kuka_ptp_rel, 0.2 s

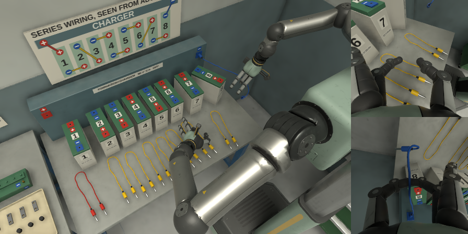R joints 88 34 -101 107 -67 -11 52, 520 -88 950, 16 17 -97, -34 94 11, 0, tips 0 -8 129, 23 84 143, 0 3 130, -23 78 145. L joints -24 70 -16 113 -21 15 121, 407 244 877, 43 -73 -52, -88 -47 -7, 30, tips 0 25 145, 23 -101 130, 0 -23 146, -23 -103 129. Torso joints 813. Base. Camera -62 697 1918, 48 -31 -82, -52 -86 2

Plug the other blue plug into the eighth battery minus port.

R: PTP_REL {A1 -1.53, A2 -1.92, A3 -0.31, A4 -0.35, A5 -0.46, A6 -1.05, A7 3.69}
L: PTP_REL {A1 0.57, A2 0.26, A3 -0.18, A4 -0.32, A5 -0.77, A6 0.43, A7 -0.06}
L: GRIP(30.5)
